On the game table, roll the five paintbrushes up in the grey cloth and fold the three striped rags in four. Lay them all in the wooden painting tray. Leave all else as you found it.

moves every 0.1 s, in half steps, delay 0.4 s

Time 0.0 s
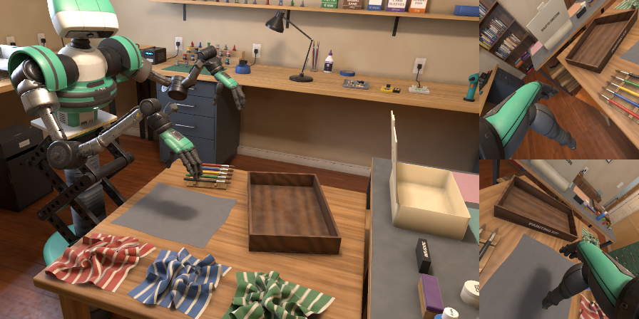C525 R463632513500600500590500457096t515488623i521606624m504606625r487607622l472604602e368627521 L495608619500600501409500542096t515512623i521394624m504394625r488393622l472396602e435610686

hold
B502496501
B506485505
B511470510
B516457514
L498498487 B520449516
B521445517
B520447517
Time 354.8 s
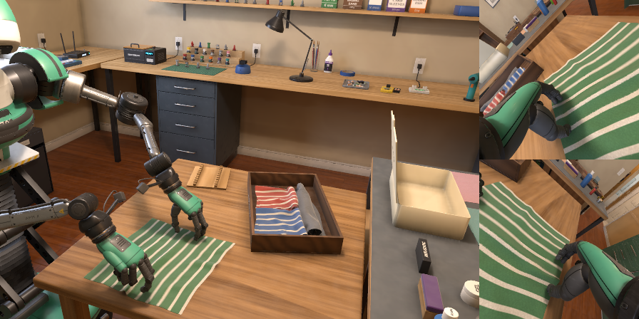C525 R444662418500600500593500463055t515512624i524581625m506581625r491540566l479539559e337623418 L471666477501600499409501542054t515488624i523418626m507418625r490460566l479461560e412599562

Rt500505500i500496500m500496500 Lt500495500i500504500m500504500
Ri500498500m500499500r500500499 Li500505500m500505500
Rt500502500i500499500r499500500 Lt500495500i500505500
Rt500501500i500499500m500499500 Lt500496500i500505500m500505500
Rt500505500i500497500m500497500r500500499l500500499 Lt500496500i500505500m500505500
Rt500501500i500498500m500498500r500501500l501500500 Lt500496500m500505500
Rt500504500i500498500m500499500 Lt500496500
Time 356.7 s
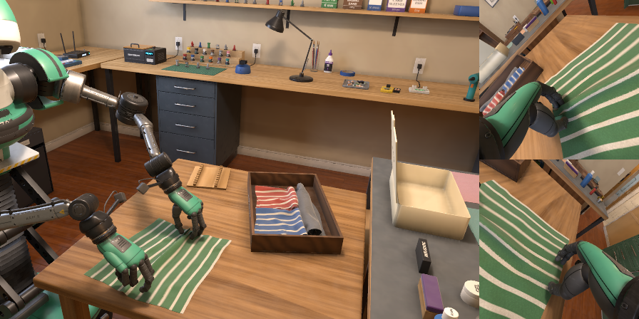C525 R444663418500600500593500463046t515516624i524578625m506577625r490540566l478539560e337623418 L471667476501600499409501542026t516473623i524433625m506431624r490460561l479460555e412599562

Lm500501500r500500502l500500502
Lt500501500i500501500
Lr500500501
Lr500500501
L498504501
L498500501
L498496499l501501501
L497494497
L496494493
L495496490t500504500i500494500m500496500r500500502l500500501
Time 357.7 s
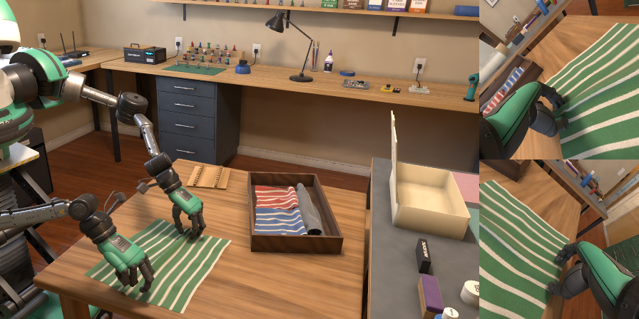C525 R444663418500600500593500463046t515516624i524578625m506577625r490540566l478539560e337623418 L471666476501600499409501542026t515474624i523434625m506432625r490459564l478460558e412599562

L495498490
L495502490r500500501
L496506493
L497508495
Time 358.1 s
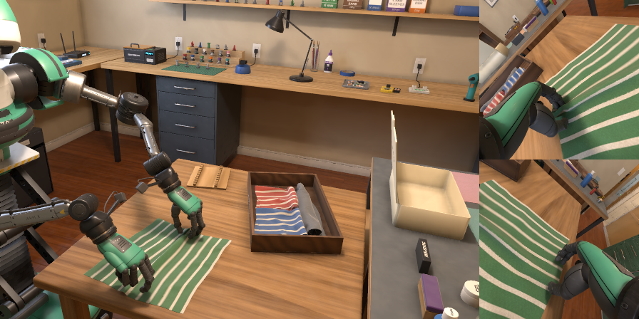C525 R444663418500600500593500463046t515516624i524578625m506577625r490540566l478539560e337623418 L470666476500600500409500542026t515475624i523434625m506432625r490460565l479461559e412599562

L498508499
hold
hold
Lt500500501i501499500m500500501
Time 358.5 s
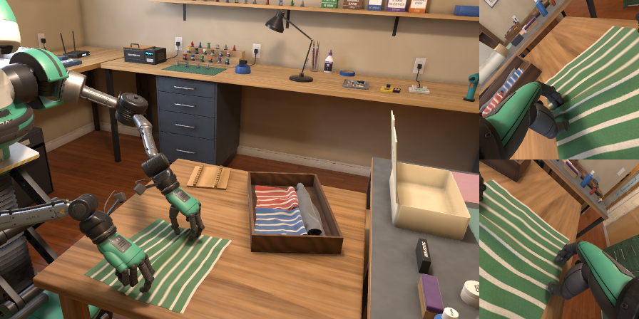C525 R444663418500600500593500463046t515516624i524578625m506577625r490540566l478539560e337623418 L469666474500600500409500542035t515478624i523429625m506428625r490460566l478461560e412599560

hold
Lt500497500i500504500m500504500
L500506500t500495500m500505500
Li500505500m500505500
Lt501495500i500504500m500504500
Lt501498500i500501500m500501500
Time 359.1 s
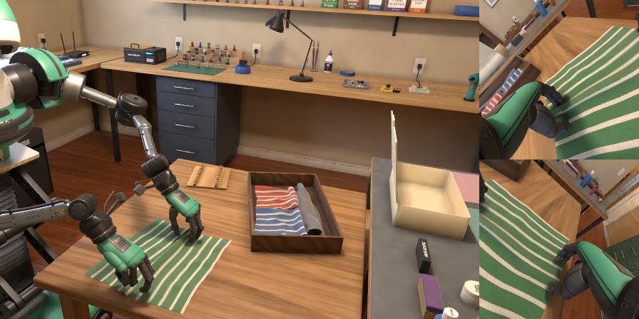C525 R444663418500600500593500463046t515516624i524578625m506577625r490540566l478539560e337623418 L469666473500600499409501542035t515478624i524428625m506428625r490460566l478461560e412599560

Lt501493498i499503499m500503499r500500499l501500499
Lt501490498i499504499m500504499r500500497l501500497
hold
Lr500500497l501500497
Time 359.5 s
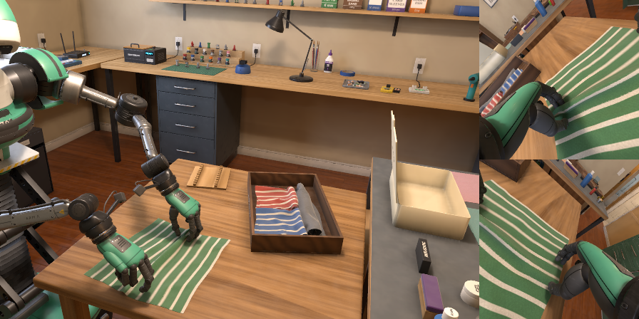C525 R444663418500600500593500463046t515516624i524578625m506577625r490540566l478539560e337623419 L469666473500600499409500542026t514475625i524433625m506434625r490460566l478461560e412599560

Li500502500m500502500r500500497l501500497
hold
Lt500500501r500500497l500500498
Lt500501500r500499498l500499499
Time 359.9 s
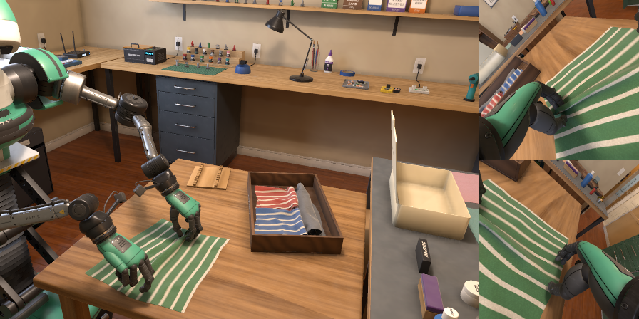C525 R444663418500600500593500463046t515516624i524578625m506577625r490540566l478539560e337623418 L469667473500600499409500542014t515467623i523437624m506438624r490460564l479461557e412599560

Lt500502501
Lr500499501l500499501
Lt500503501i501500501m500499501r500500502l500500502
Lr500500503
Ll500501502
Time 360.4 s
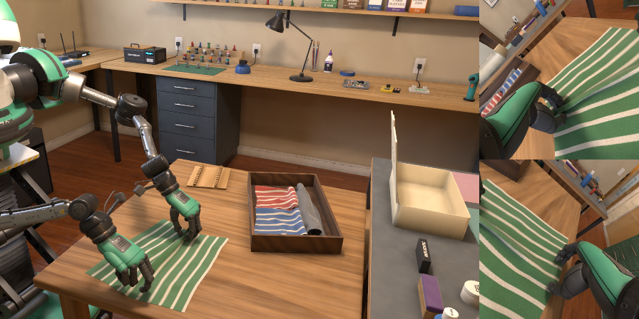C525 R444663418500600500593500463046t515516624i524578625m506577625r490540566l478539560e337623418 L469667473501600499409501542011t516465623i523438624m506439624r490460560l479461554e412600560

Lr500500502
Ll500500502
Lr500500502
Lt500498500i500501500m500502500
Lt500494499i499503499m500504499r500500499l501500499
Lt500489497i499505498m500506498r500500497l501499498
Lt501489497i499506498
Lm499504499r500500497l500500498
L499502502t501493498r500500497l500500498
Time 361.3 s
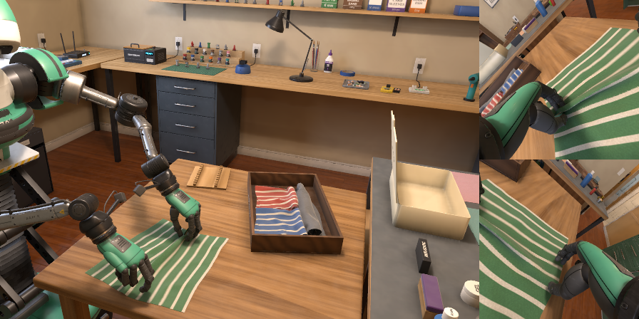C525 R444663418500600500593500463046t515516624i524578625m506577625r490540566l478539560e337623418 L469667473501600499409501542013t516467624i524439625m506439625r490459564l478460558e412599560

Li500503499m500503499l500500498
Lt501495498r500499497l500499498
Lt501494498i499504500m500503499l500499498
Lr499499498l500499498
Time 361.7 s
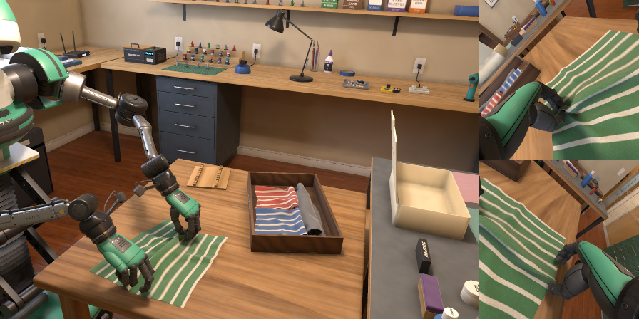C525 R444663418500600500593500463046t515516624i524578625m506577625r490540566l478539560e337623418 L469667473500600499409501542001t515459622i523443624m506444624r490459561l479460556e412600560

Lr499499498l500499498
L499502502t501493498i500504499m500504499
Lr500499499
hold
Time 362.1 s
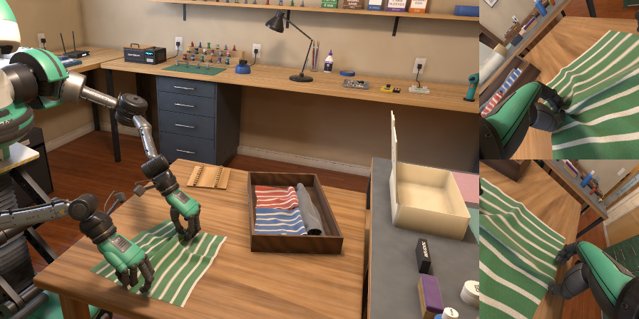C525 R444663418500600500593500463046t515516624i524578625m506577625r490540566l478539560e337623418 L469667473500600499409501542001t515459622i523443624m506444624r491459558l478459553e412600560

Li499504498m500505498
Lt501492497
hold
L500500500
hold
R501500504
R502500509
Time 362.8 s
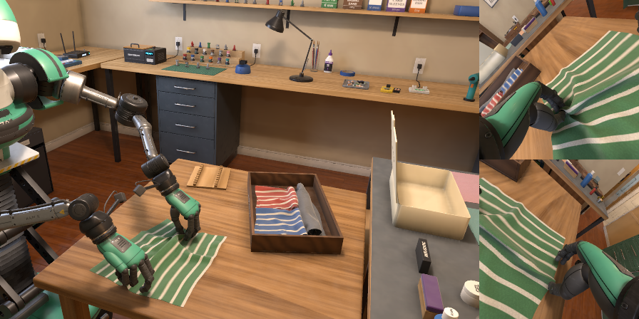C525 R444663418500600500593500463046t515516624i524578625m506577625r490540566l478539560e337623418 L469667474500600500409501542000t515460623i523444624m507445624r490457556l478458551e412599560

R502500515500502500500
R503500518
R503500520e504498501
R503502518
R502506513500502500500
R502512509
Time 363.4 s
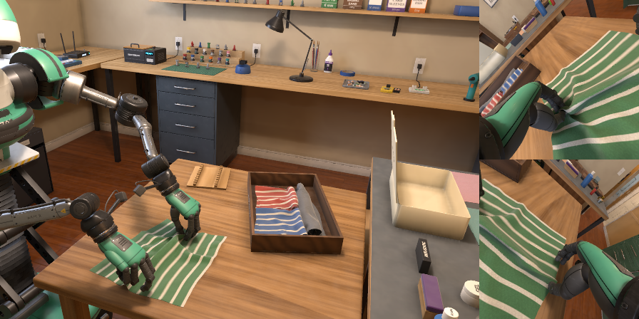C525 R444663419500600500593500463046t515516624i524578625m506577625r490540566l478539560e337623419 L469667473500600500409500542000t515460623i523444624m507445624r490457556l478458551e412599560

R499514502
R498514499
R500512500
R500508500
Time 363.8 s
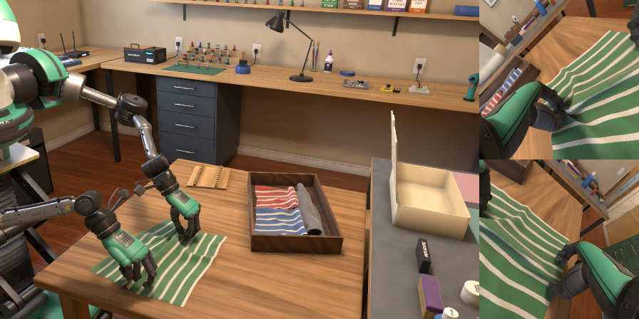C525 R445663423500600500592500461046t515516624i524578625m506577625r490540566l478539560e338623420 L469667473500600500409500542000t515460623i523444624m507445624r490457556l478458551e412599560

R500506500
Rm500500501
hold
hold
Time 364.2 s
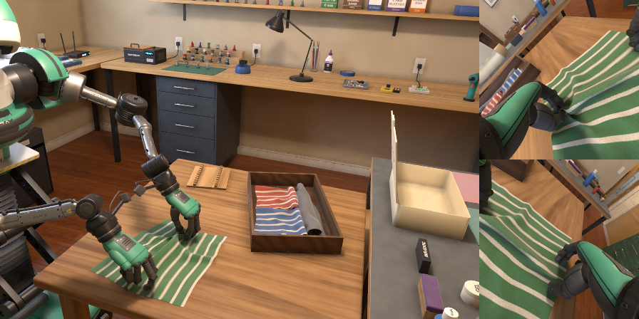C525 R445666424500600500592500461046t515516624i524577625m506577625r490540566l478539560e338624421 L469667473500600500409500542000t515460623i523444624m507445624r490457556l478458551e412599560

R498508499t500505500i500496500m500497500
Rt500510500i500490500m500491500
Rt500512500i500488500m500489500
Rt500505500i500499500m500497500
Rt501505499i500498499m500499499r500500499l501500499
Rt501509498i499496499m500497499r500500497l501500497
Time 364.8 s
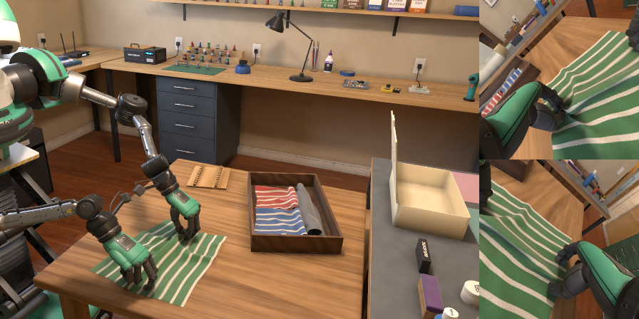C525 R445666424500600500592500461044t515517624i524575625m506575625r490540566l478539560e338624421 L469667474500600500409501542000t515460623i523444624m507445624r490457556l478458551e412599560

hold
Rr500500497l501500497
Rr500500497l501500497
R498506499t500502500i500498500m500499500r500500497
Rt500502500i500498500r500500497l500500498
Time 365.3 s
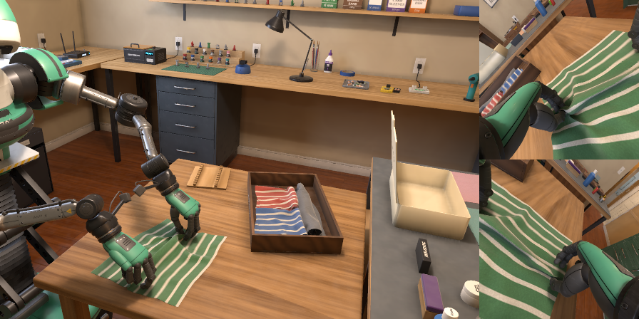C525 R445666424500600500592500461027t515526623i524568625m506567624r490540565l479539559e338624421 L469667474500600500409501542000t515460623i523444624m507445624r490457556l478458551e412600560

Rm500498500r500500497l500500498
Rt500502500i500497500l500500498
Rt500503500m500498500r500501498l500501498
Ri500497500m500498500r500501498
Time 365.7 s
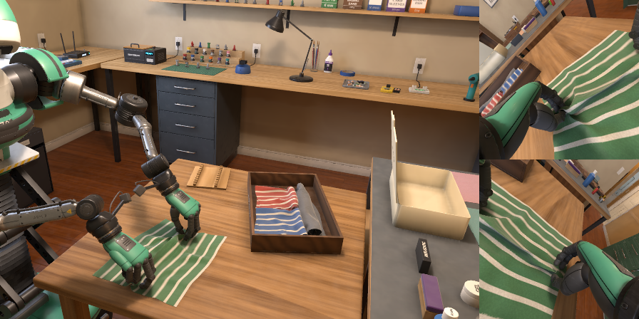C525 R445666424500600500592500461018t516532623i523565624m506565624r490540561l479539555e338624421 L469667474500600500409500542000t515460623i523444624m507445624r490457556l478458551e412599560

Rm500498500
Rt499500500r499501499l500501499
Rt499499500r499502500l500501500
Rt499498501m500500501r500501501l500500501
Rt499497501i500500501m500501501r500500503l500500503
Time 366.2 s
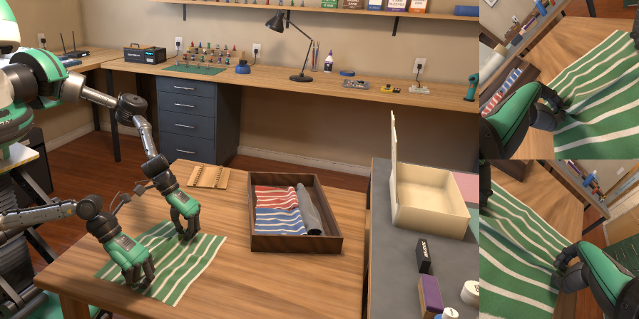C525 R445666424500600500592500461012t516535623i523562625m506562624r490540558l479540552e338624421 L469667474500600500409500542000t515460623i523444624m507445624r490457556l478458551e412599560

Rr500499503l501499503
R498502499r500499504l501499503
R498492499l501499503
R498482499r500500503
R500476500l500500502
R500480500t500497501i501503500m500503501r500500502l500500502
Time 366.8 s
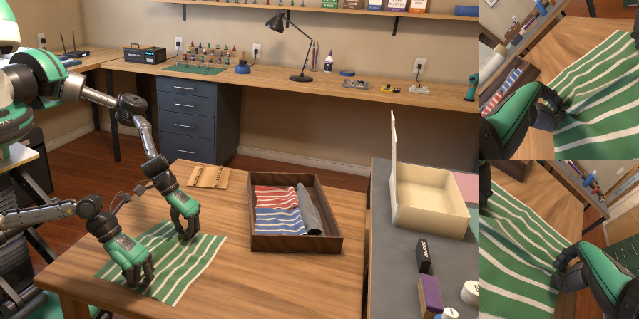C525 R445666424500600500592500461014t515533624i523561625m506561625r490541560l479540554e338624421 L469667474500600500409500542000t515460623i523444624m507445624r490457556l478458551e412599560

Rr500500502
Rm500502500r500500502l500500502
Rt500499500i500501500
hold
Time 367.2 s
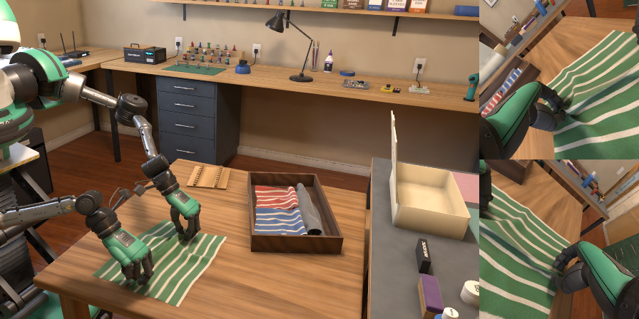C525 R445663424500600500592500461016t515531624i523562626m506562625r490541564l479539557e338623420 L469667473500600500409500542000t515460623i523444624m507445624r490457556l478458551e412599560

Rt500497500i500503500m500504500
Rt500491500i500509500m500509500
Rt500488500i500512500m500513500
hold
Rm500505500
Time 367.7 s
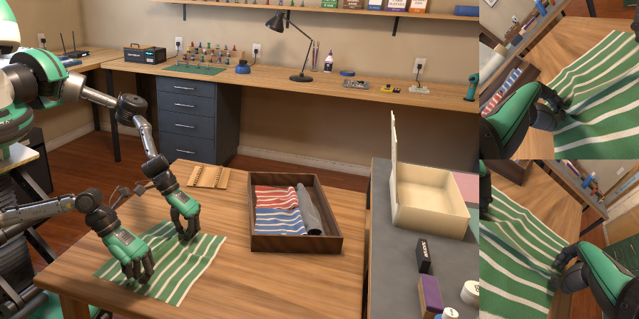C525 R445662424500600500592500461021t515529625i524565626m506565625r490541566l478539560e339623420 L469667473500600500409500542000t515460623i523444624m507445624r490457556l478458551e412599560

hold
hold
hold
hold
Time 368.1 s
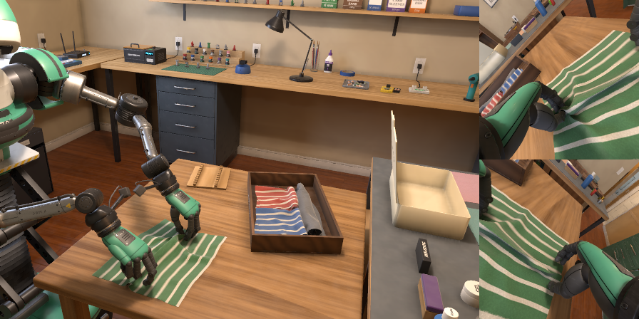C525 R445662424500600500592500461043t515518625i524576626m506577625r490541566l478539560e339623420 L469667473500600500409500542000t515460623i523444624m507445624r490457556l478458551e412599560

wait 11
Lt501491497i499505499m499505498
L500498500t501489496i499506498
L500494500m499506497
L500492500
L500490500
L498488501
L498486501500502500500
L500486500
L502484501500502500500
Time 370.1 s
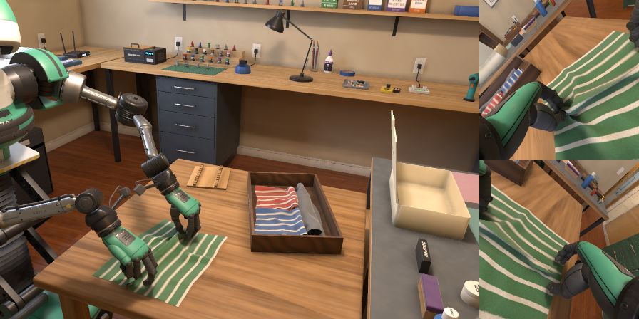C525 R445662424500600500592500461046t515516625i524577626m506578625r490541566l478539560e339623420 L469666473500600500409500542000t515460623i523445624m506445624r490457556l478458551e412599560

L500482500
L500482500500502500500
L500484500
L499484502500502500500
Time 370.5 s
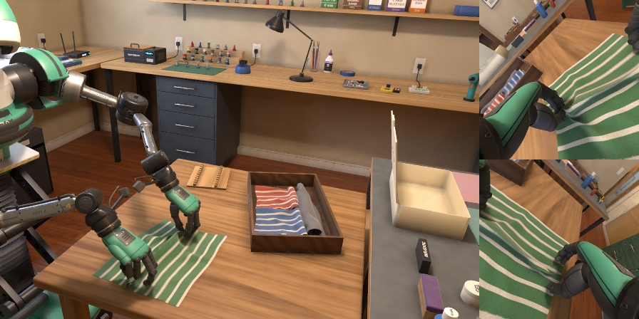C525 R445662424500600500592500461046t515516625i524577626m506578625r490541566l478539560e339623420 L469663474500600500410500543000t515460623i523445624m506445624r490457556l478458551e412598561

L499484502
L499486502
L500488500500502500500
hold
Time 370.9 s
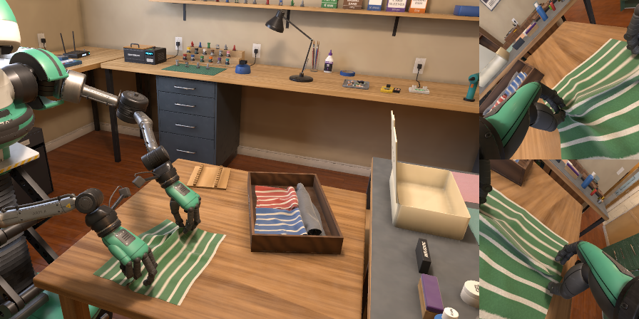C525 R445662424500600500592500461046t515516625i524577626m506578625r490541566l478539560e339623420 L469660474500600500410500544000t515460623i523445624m506445624r490457556l478458551e412597562

hold
L498498499
hold
Rt500505500i500497500m500497500
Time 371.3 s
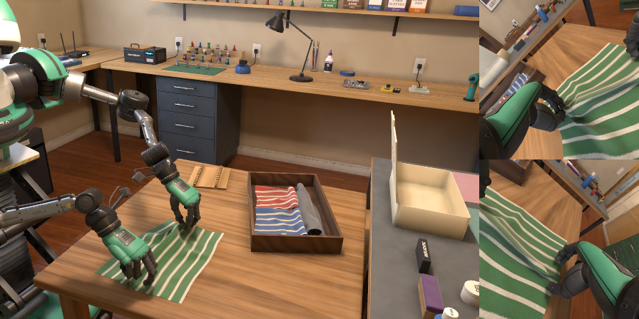C525 R445662424500600500592500461046t515516625i524577626m506578625r490541566l478539560e339623420 L469657474500600500410500544000t515460623i523445624m506445624r490457556l478458551e413596562

R501498502500498500500t500507500i500495500m500495500 L500500500500502500500
R502498507500494500500i500495500m500495500 L500500500500504500500
R505498510500492500500t500504500i500494500m500495500 L500500500500506500500e501492502
R505498510500492500500t500501500i500499500m500499500 L500498500500508500500
R505498510501494498500t500506499i500497499m500498499r500500499l500500499 L500498500500508500500
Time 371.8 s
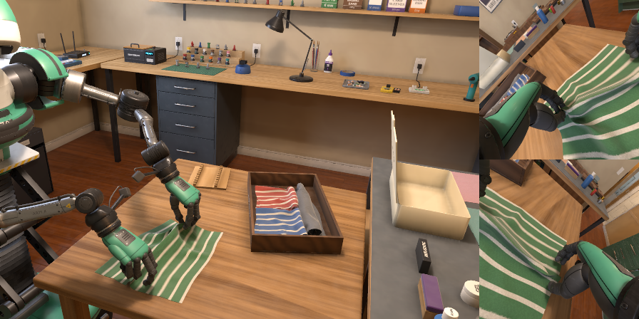C525 R445662424500600500592500461042t515519625i524576626m506576625r490541566l478539560e339623420 L469657474500600500411500545000t515460623i523445624m506445624r490457556l478458551e413596563

R504500507500494500500t500501500i500499500m500498500r500499500l501500500 L500500500500506500500
R502498507500494500500t500503500i500498500 L499500502500506500500
R503498505t500505499i499496500m500497500r500500498l500500498
Rt500499500i500499500m500499500r500500501l500499500 L500498500500502500500
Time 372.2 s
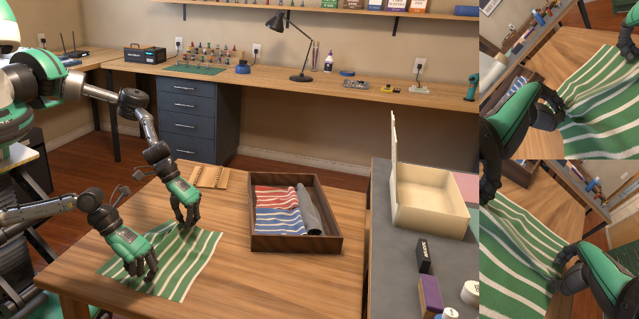C525 R446662426500600500594500466033t515524625i524571626m506572625r490541566l478539560e339622421 L469657474500600500413500549000t515460623i523445624m506445624r490457556l478458551e413595563

Ri500501500r500500501l500500501
hold
hold
hold
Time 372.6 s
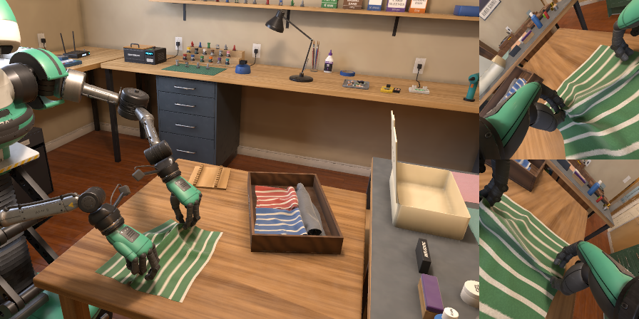C525 R447662427500600500595500469024t515529624i523567625m506569625r490540565l479539558e340622421 L469657474500600500415500552000t515460623i523445624m506445624r490457556l478458551e413595563

hold
hold
R498498501
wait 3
R496500501
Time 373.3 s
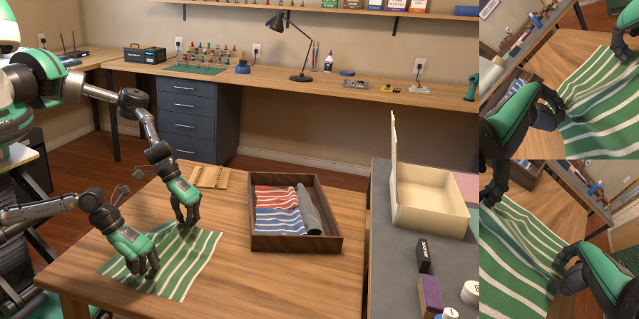C525 R447662427500600500595500469029t515525624i524569625m506569625r490540566l479539560e340622421 L469657474500600500415500552000t515460623i523445624m506445624r490457556l478458551e413595563

R491500504
R488502505
R490504505
R493508502
R496510501
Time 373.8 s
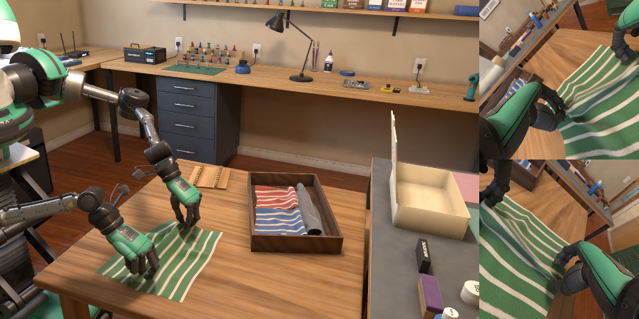C525 R446662427500600500595500469029t515525624i524569625m506569625r490540566l479539560e339622421 L469657474500600500415500552000t515460623i523445624m506445624r490457556l478458551e413595563

R498510499
R500510500
R504508499
R507508498
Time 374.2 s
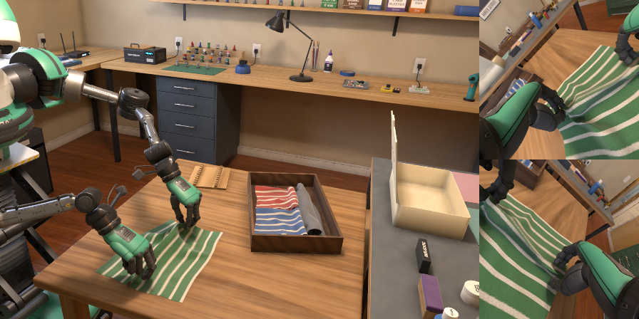C525 R444663428500600500595500469029t515525624i524569625m506569625r490540566l479539560e338624420 L469657474500600500415500552000t515460623i523445624m506445624r490457556l478458551e413595563

R509504496
R511502497
R507504498
R502506499
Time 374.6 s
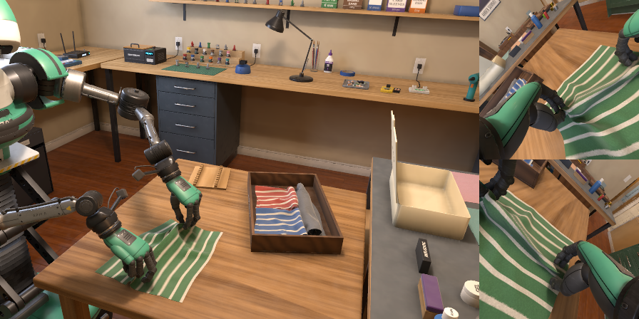C525 R445665428500600500595500469029t515525624i524569625m506569625r490540566l479539560e338624421 L469657474500600500415500552000t515460623i523445624m506445624r490457556l478458551e413595563

R500506500
hold
hold
Rt500503500i500498500m500498500
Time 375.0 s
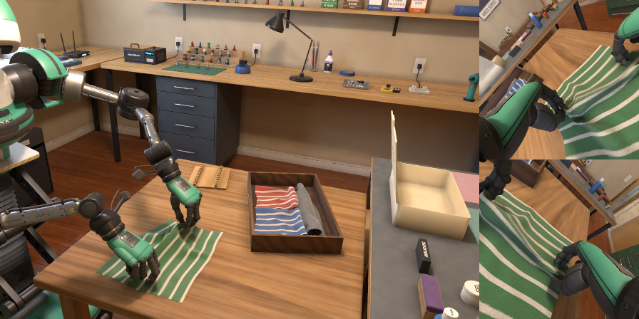C525 R447666427500600500595500469029t515525624i524569625m506569625r490540566l479539560e339623422 L469657474500600500415500552000t515460623i523445624m506445624r490457556l478458551e413595563

Rt500505500i500496500m500496500 L500500500
Ri500496500m500496500
Ri500499500m500499500l500500499
Rt501508498i500497499m500497499r500500498l500500498
Rt501509498i499496499m500497499r500500497l501500497
Rt501508498r500500497
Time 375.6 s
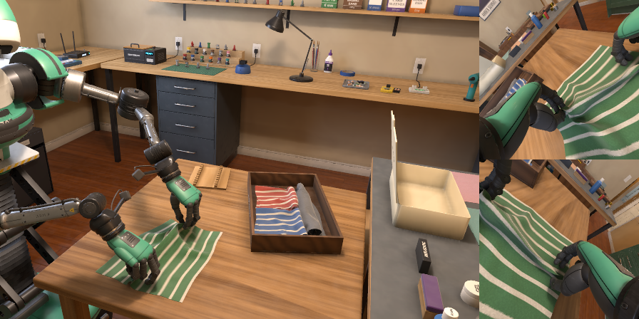C525 R447666427500600500595500469026t515526625i524567625m506567625r490540566l479539560e339623422 L469657474500600500415500552000t515460623i523445624m506445624r490457556l478458551e413595563

Rm500498500r500500497l501501497
Rm500498500r500500497
Rt500502500i500499500r500500497l500500498
Rt500501500r500500497l500500498
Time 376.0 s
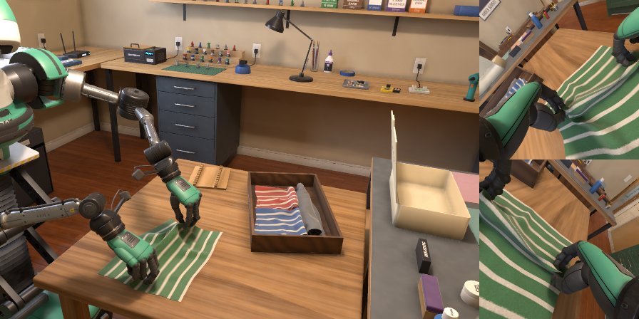C525 R447666427500600500595500469015t515533623i523563625m506563624r490540564l479539558e339623422 L469657474500600500415500552000t515460623i523445624m506445624r490457556l478458551e413595563

Rl500500498
Rt500499500r500501498l500501498
Rt500498501m500501501r499502500l500501500
Rt499497501i501500501r499501501l500500501
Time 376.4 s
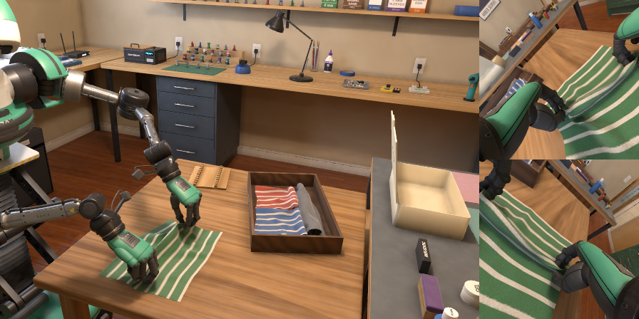C525 R447666427500600500595500469010t516536622i523562624m506561624r490540561l479540555e339623422 L469657474500600500415500552000t515460623i523445624m506445624r490457556l478458551e413595563

Rt499497501r500500503l500499502
Rr500500503l501499503
Rr500500503
Rl500500502
Rr500500502
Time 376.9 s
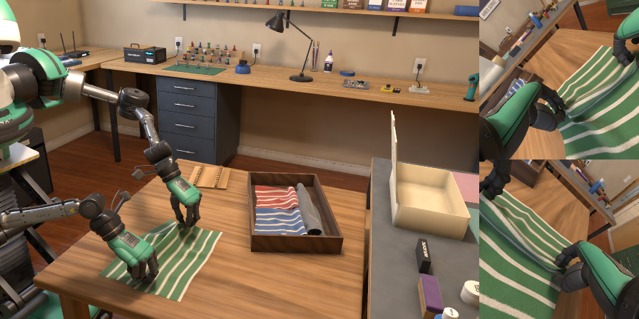C525 R447666427500600500595500469011t515535623i523562625m506561625r490541559l478541554e339623422 L469657474500600500415500552000t515460623i523445624m506445624r490457556l478458551e413595563

Rt500501500l500499501
Rt501505499i500498499m500498499
Rt501509498i499496499m500496499r500500497l501500498
Rt501510497i499495498m500495498
Ri499495499
Rt500505498i500496499m500497499r500500497l501501498
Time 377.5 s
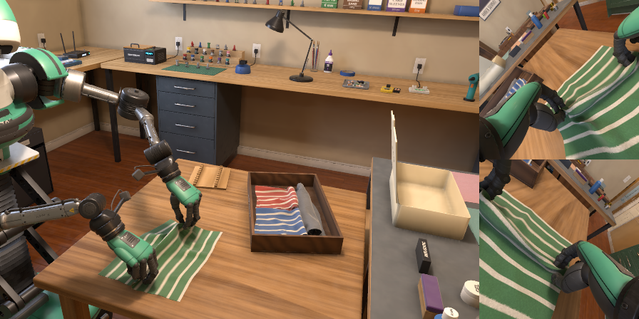C525 R447666427500600500595500469013t515534624i524561625m506561625r490541564l478540557e339623422 L469657474500600500415500552000t515460623i523445624m506445624r490457556l478458551e413595563

Rl500501498
Rr500501497l500500498
Rr500501497l500500498
Rt500505499l500501498
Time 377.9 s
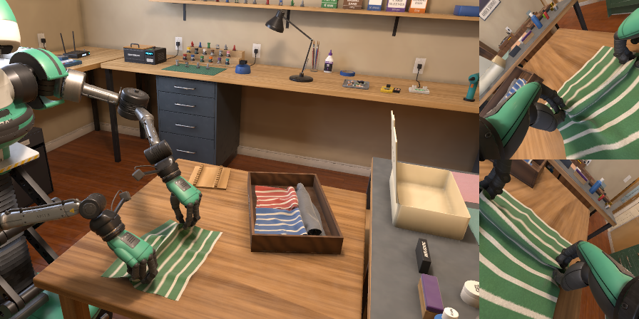C525 R447666427500600500595500469001t516542622i523558624m506557624r490541561l479540555e339623422 L469657474500600500415500552000t515460623i523445624m506445624r490457556l478458551e413595563

Rr500501498
R498502499i499497499
Rm500497499r499501499
Rt500505498
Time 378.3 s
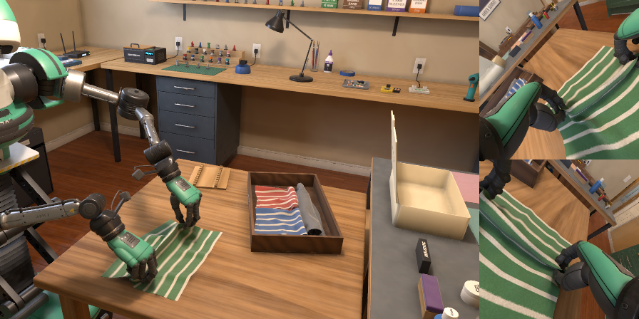C525 R447666427500600500595500469000t516542622i523557624m506556623r490541558l479540553e339623422 L469657474500600500415500552000t515460623i523445624m506445624r490457556l478458551e413595563

R500500500
Ri500496499
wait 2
R498498501t500507498i499496499m500496499
R498494501t500508497i499495499m500495498
R500490500t500509497 L500496500
R501486498m499495498 L500494500
R500482500i499495498 L498490501
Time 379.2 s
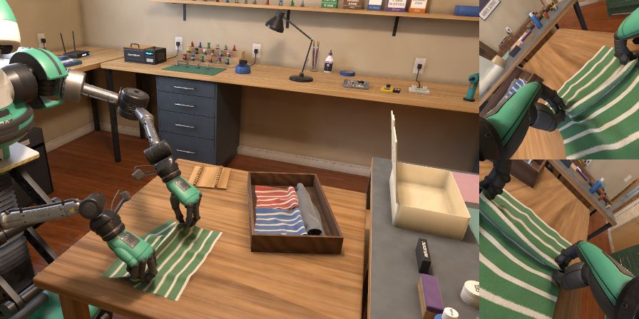C525 R447666427500600500595500469000t516542622i524556624m506557624r490543556l478541551e339623422 L469657474500600500415500552000t515460623i523445624m506445624r490457556l478458551e413595563

R500478500t500510496m499494498 L498486501
R500474500i499494498 L499486502
R501472498 L499488502501500498500
R501470498501500498500 L499490502
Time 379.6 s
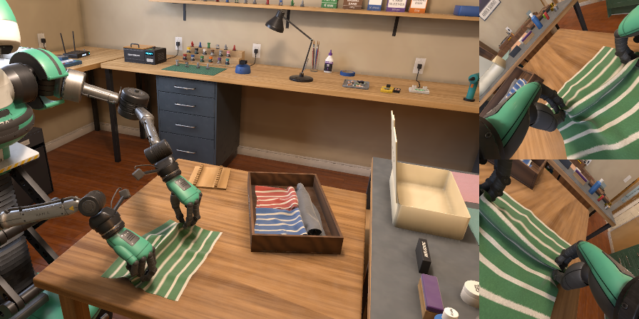C525 R446664427500600500595500469000t516542622i523556625m506556624r490543556l478541551e339623422 L469656474500600500415500552000t515460623i523445624m506445624r490457556l478458551e413595563

R501466498 L500488500
R500466500499500498500 L498480499498500499500
R500464500 L498472499
R498464499 L502466501499502498500
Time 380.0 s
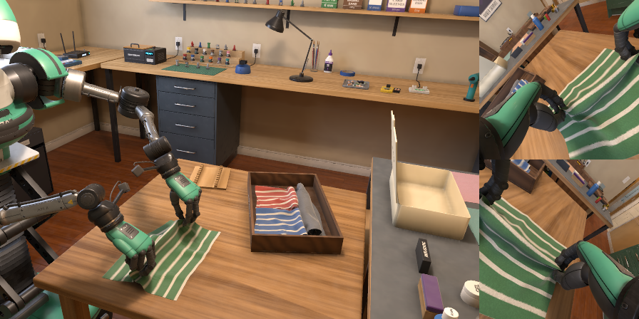C525 R447660427500600500595500469000t516542623i523556625m505555624r490543556l478541551e340622421 L469654474501600500415501552000t515460623i523445624m506445624r490457556l478458551e413594564

R499464498501502498500 L504466501499502498500
R501464498499504498500 L502468501
R500466500 L500472500499500498500
R499468502499502498500 L502474501
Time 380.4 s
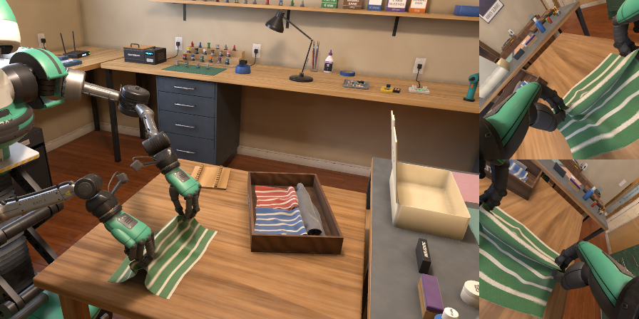C525 R447652427502600499595498469000t516542623i523556625m505555624r490543556l478541551e340621420 L469649474502600499415502552000t515460623i523445624m506445624r490457556l478458551e413593565

R498470499e503492490 L502474501499502498500
R498472499501502498500e503490490 L502476501
R498474499501502498500 L500478500
R500476500499502498500 L502478501498500499500
